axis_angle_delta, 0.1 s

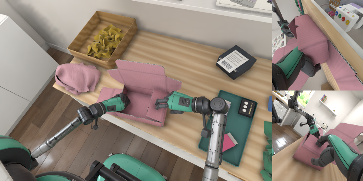R 488 -90 89, -9 51 -85, -16 84 52, 53, tips 15 12 124, 24 81 125, 6 80 125, -10 40 66, -21 39 60. L 487 140 37, 85 22 -47, -22 97 5, 0, tips 16 -39 107, 19 -53 107, 6 -45 62, -10 -43 56, -22 -42 51. Base. Camera 273 -211 776, 31 36 -88, 46 -87 -19

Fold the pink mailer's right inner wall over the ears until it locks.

right position: -0.2 1.0 -1.4; rotation: -0.99 -0.12 0.00 2.1; gripper: 5.3; thumb: 0.0 0.0 0.0; index: 0.0 0.1 0.0; middle: 0.0 0.2 0.1; ring: 0.0 0.0 0.0; little: 0.0 0.0 0.0
left position: 0.0 0.2 -0.7; rotation: 0.34 -0.94 0.02 1.9; thumb: 0.5 -2.2 -1.6; index: 0.4 1.8 -1.4; ring: 0.0 0.0 0.0; little: 0.0 0.0 0.0
